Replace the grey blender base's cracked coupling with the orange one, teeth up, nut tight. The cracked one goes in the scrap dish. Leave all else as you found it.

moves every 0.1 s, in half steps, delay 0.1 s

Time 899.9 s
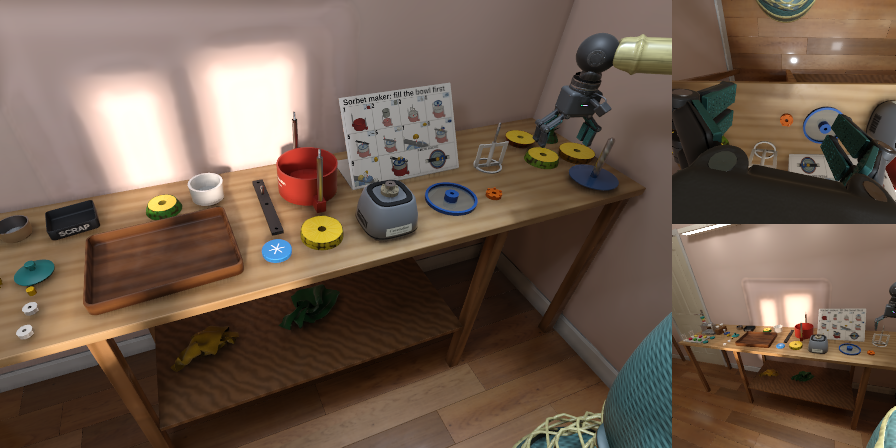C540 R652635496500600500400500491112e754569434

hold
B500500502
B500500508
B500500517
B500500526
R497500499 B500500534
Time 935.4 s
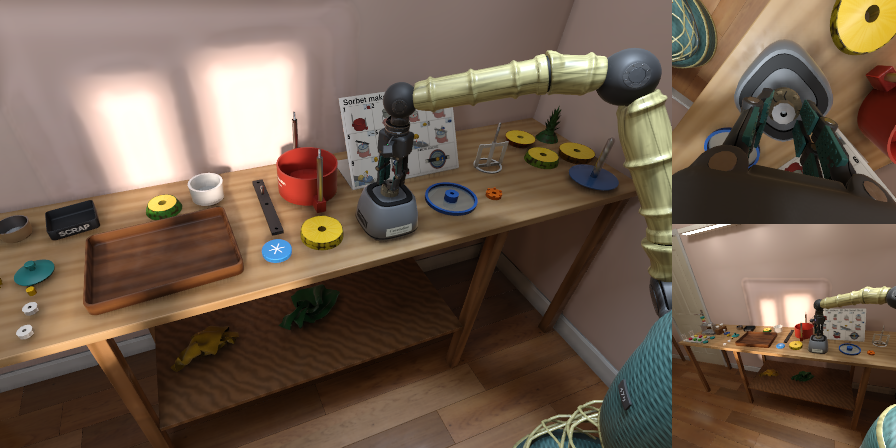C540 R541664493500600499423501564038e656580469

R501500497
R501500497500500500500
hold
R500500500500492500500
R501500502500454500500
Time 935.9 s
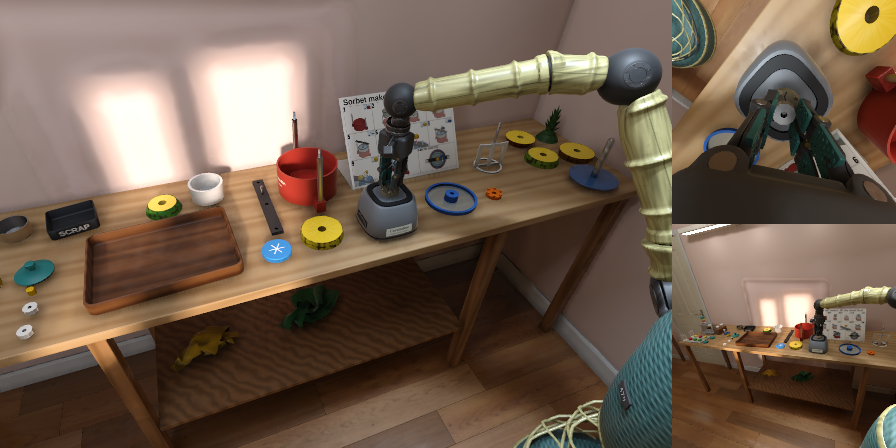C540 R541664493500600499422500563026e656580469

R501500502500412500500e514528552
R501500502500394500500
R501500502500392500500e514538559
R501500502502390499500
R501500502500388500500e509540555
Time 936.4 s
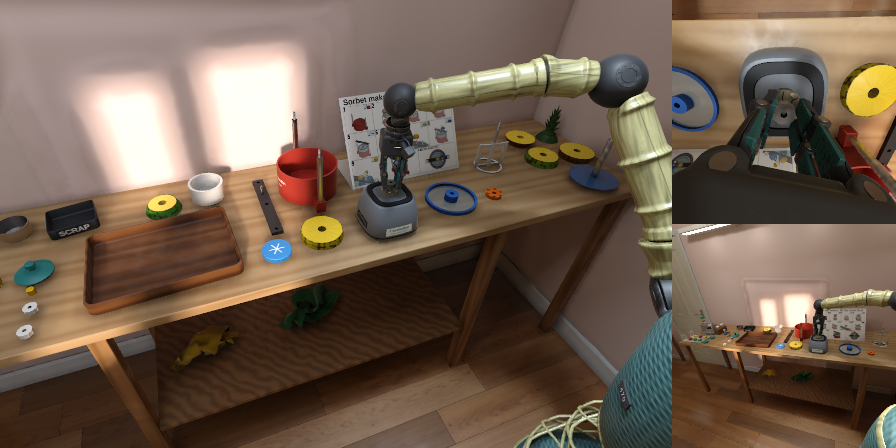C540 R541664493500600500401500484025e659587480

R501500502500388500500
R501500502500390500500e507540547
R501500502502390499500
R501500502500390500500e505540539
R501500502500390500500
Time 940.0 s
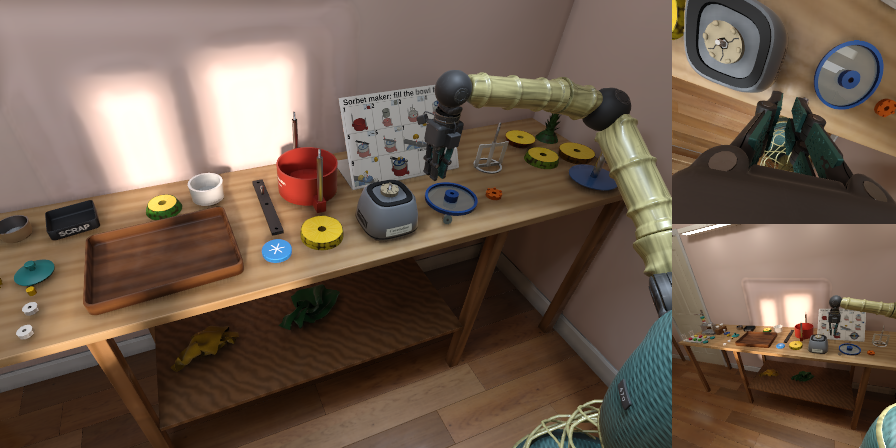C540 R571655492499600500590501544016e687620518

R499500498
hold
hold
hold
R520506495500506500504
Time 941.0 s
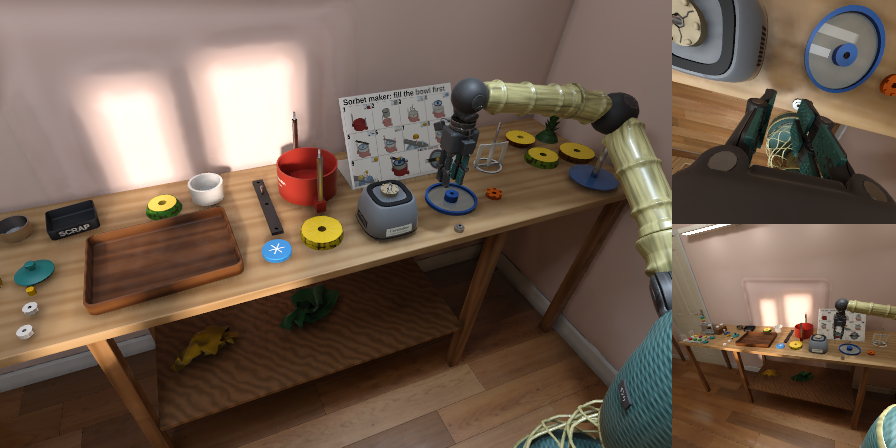C540 R584661490499600498595501531037e698626523

R549588492491532496500e546566526
R529588494492528498500
R511570496495520499500
R502546496496512498500
R499522498499506498500
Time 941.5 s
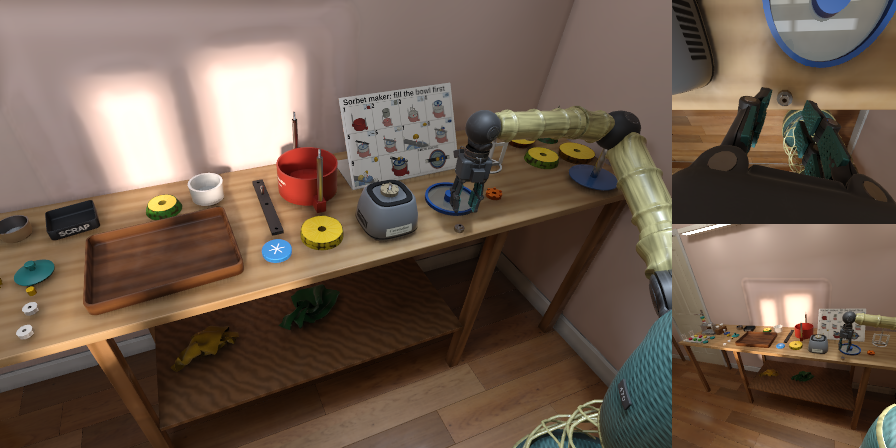C540 R596682488499600491600501504042e710642529

R499510498500502500503
hold
hold
hold
hold
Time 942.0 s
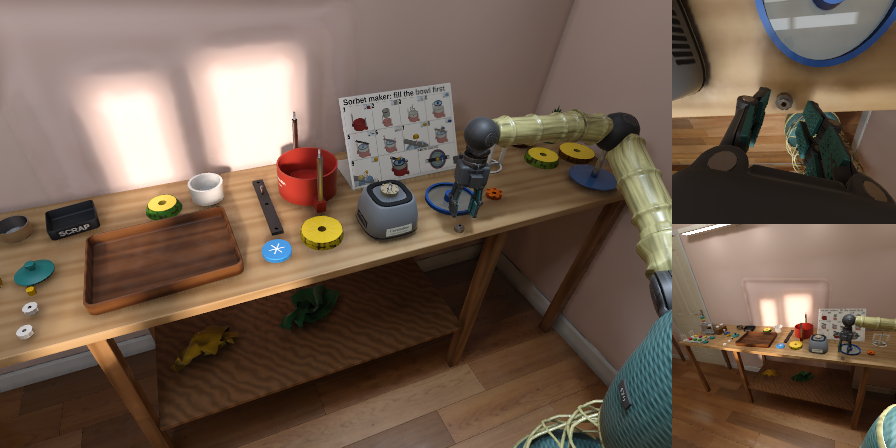C540 R596685488499600491600501502045e710643529

hold
hold
hold
R499498498
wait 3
R500516500500500500496
R499534503502498499495
R500540504
R501538502
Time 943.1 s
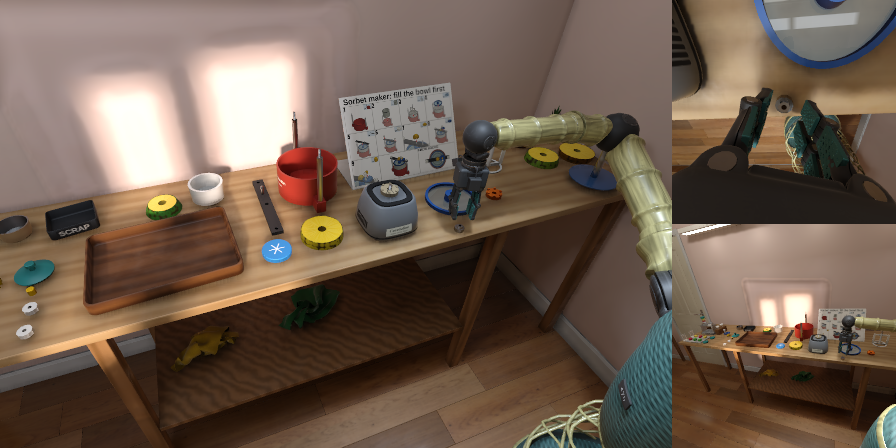C540 R596689488500600491600500502040e710644529

R502532499
R501526497
R499522498
R500520500500500500476
R500512500
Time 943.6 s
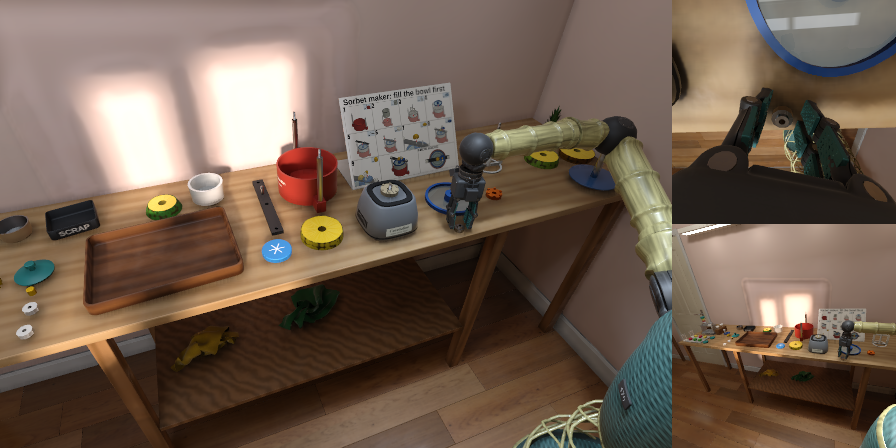C540 R596697489500600491600500503040e710647530

hold
hold
R499490498504500500500
R499480498512498500500
R496480498522498501500e487478494
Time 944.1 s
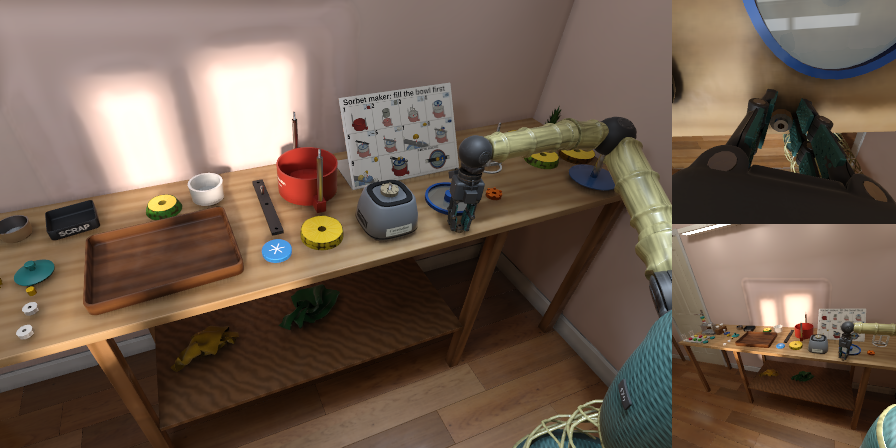C540 R596698489500600492600500503029e710647530

R496484498531500501500e482472492
R497490499535500500500
R495492499536498502500
R496494498536498502500
R496494498536498502500
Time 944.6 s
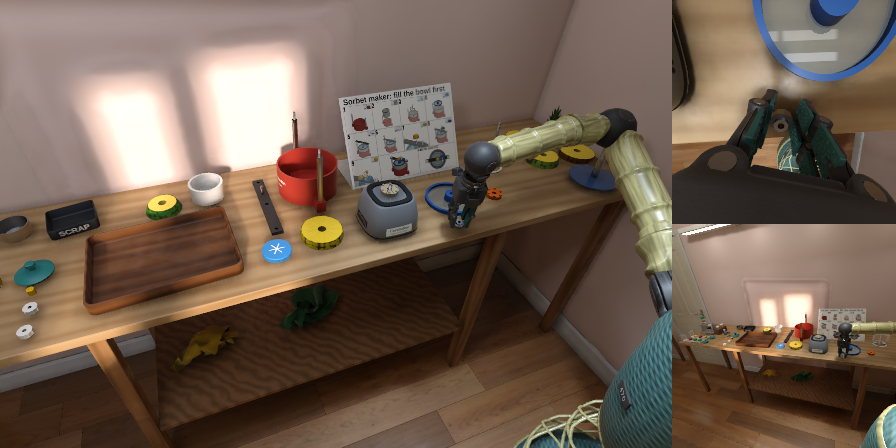C540 R595695489499598520600500504029e705638528

R495496499536498502500
R495498499536498502500
R497498499536500502500e463462480
R497498499536500502500
R496498498535498500500
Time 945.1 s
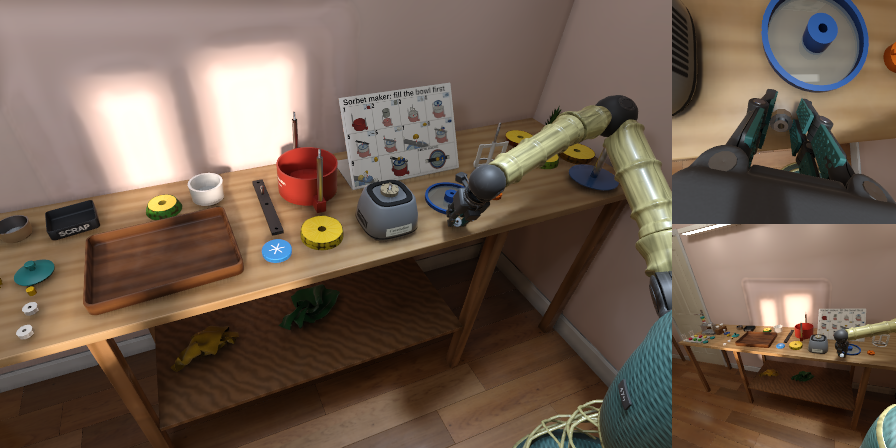C540 R594694489497586551600501505029e696627523

R496498498536498502500
R496498498536498502500
R495498499536498502500e448448459
R494498497536500502500e441432444
R495496496536500502500e439422432
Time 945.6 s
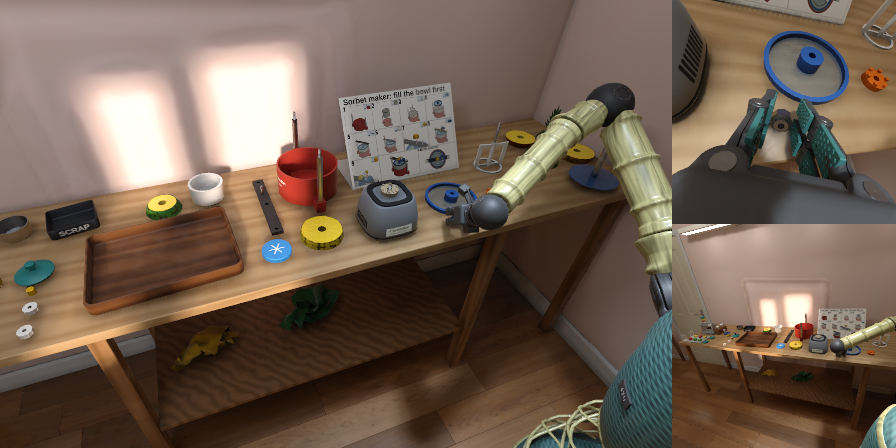C540 R592694489494564577600500507029e684614514

R497496495536498502500e434422423
R496496498536498502500e430428416
R496498498532498502500e432436417
R498498497524500502500e442446421
R499500498515500502500e457462439
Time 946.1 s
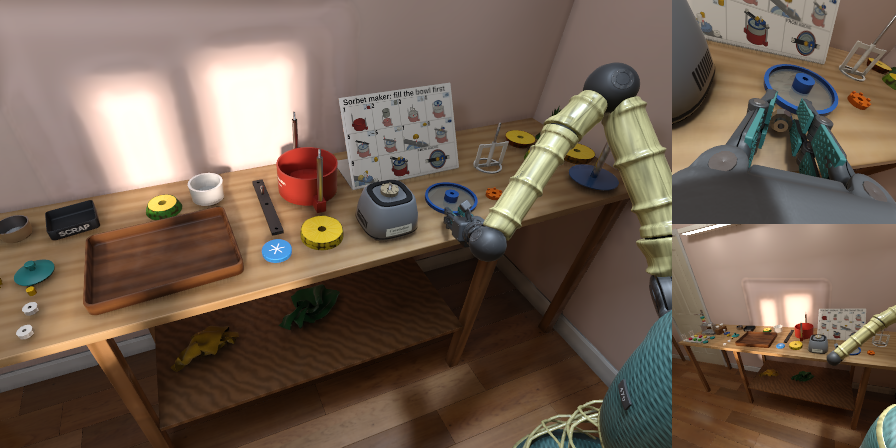C540 R591694489492535593600500509029e666595493

R499508498507500500500e469478460
R500516500e477488472
R500518500e480492477
R499510498e487494487
hold
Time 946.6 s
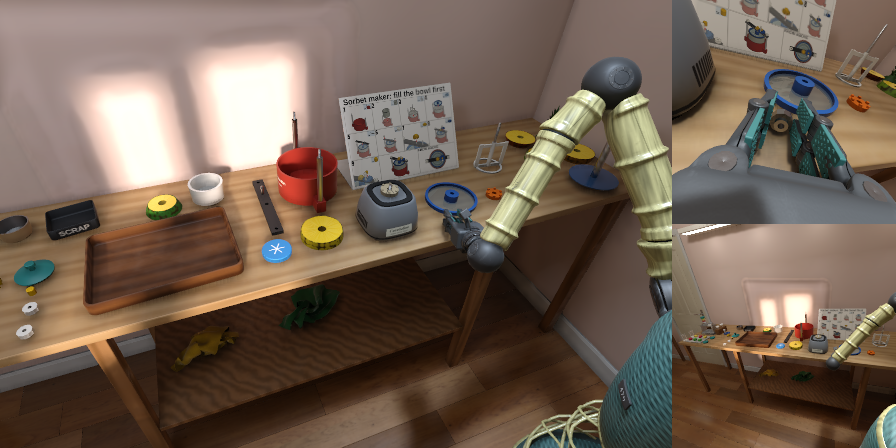C540 R591697489492528596600500509029e657589482

hold
hold
R500504500
R500506500500500500517
R500508500
hold
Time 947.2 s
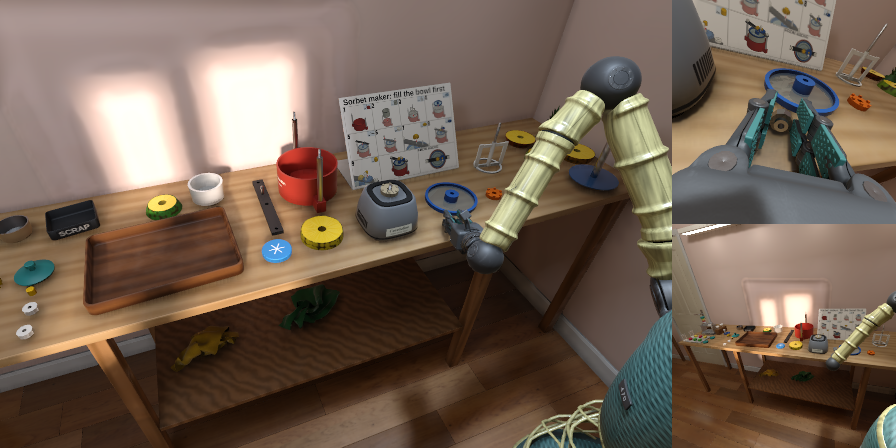C540 R591697489491527596600500509029e656588481

hold
R502502499497500499500
R503498501490500499500
R501492502484500500500
R502488503476500498500
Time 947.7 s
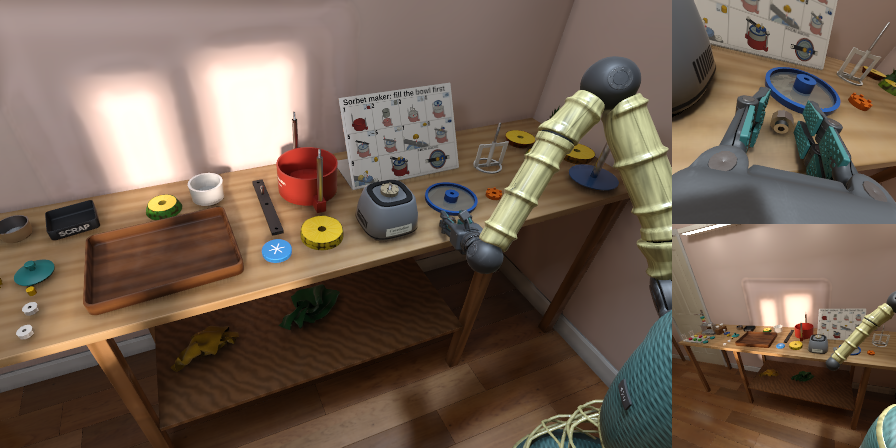C540 R591697489492530595600500509046e658588482

R500486504468500498500e581508547
R499488505464500498500e585516554
R500494507463500496500e580524553
R499496505463500496500
R499496505464500498500
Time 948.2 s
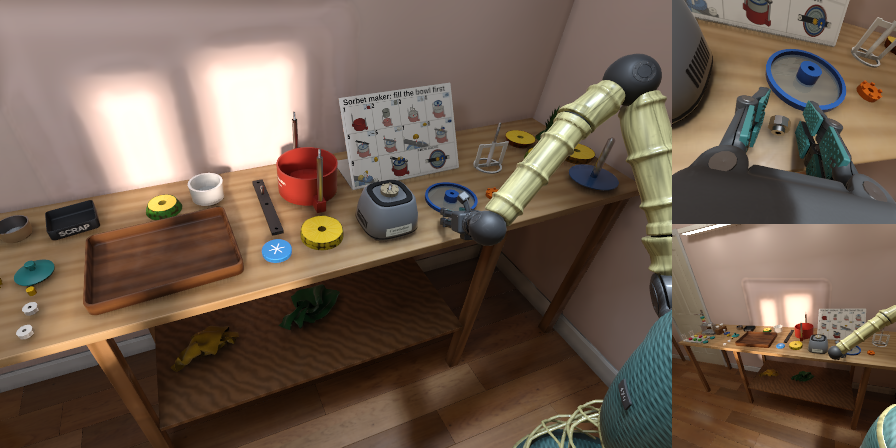C540 R591695490493556583600500509046e677591493

R500498507464500498500e563540551
R500500507463500496500
R500500507463500496500
R499498505464500498500
R500500504464500498500e545554545
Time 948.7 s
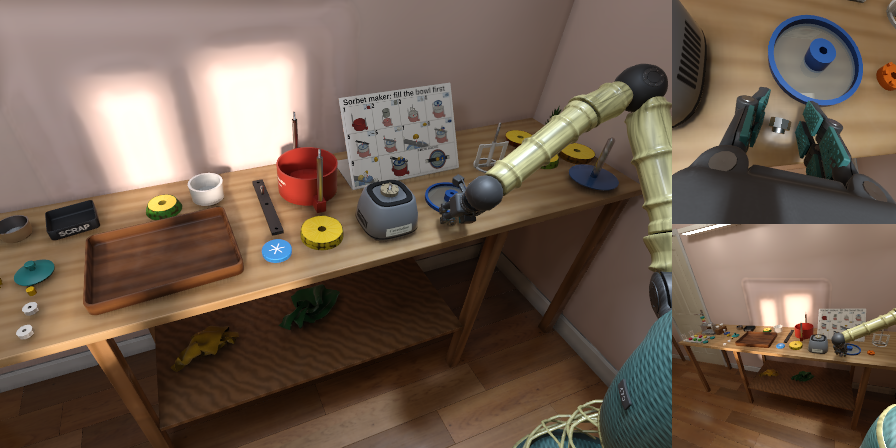C540 R591695492495581559600500508046e693601506

R501502506463500496500
R501504509463500496500
R499502505464500498500
R498500504464500498500e525564539
R499502505463500496500e519586547
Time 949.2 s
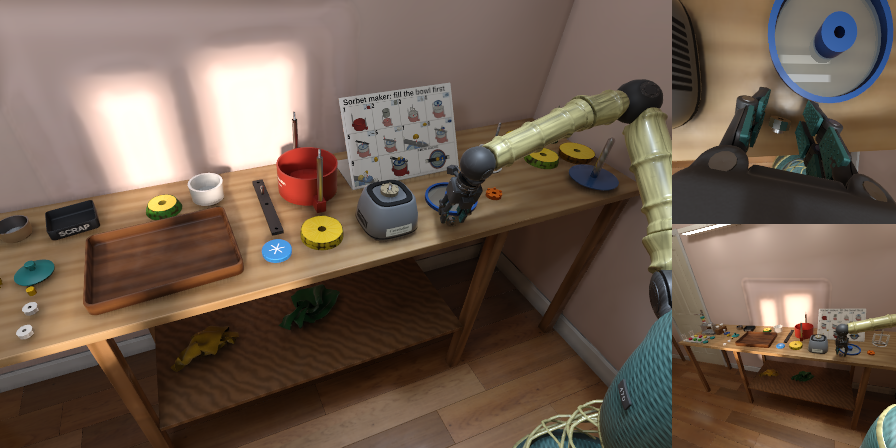C540 R591695494498596527600500508046e703615516

R500506507463500496500
R501506506463500496500
R501500502464500498500
R499502503467500499500
R499504503476500498500
